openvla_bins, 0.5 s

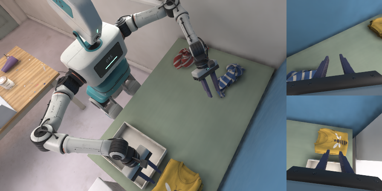R 52 360 761, 55 64 54, -58 76 -30, 39. L 380 -18 914, 48 78 40, -82 56 -13, 45. Base. Camera 1004, -20 -49 -85

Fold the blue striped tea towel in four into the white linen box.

128 128 128 128 128 128 78 140 116 147 126 115 112 84 128 128 128
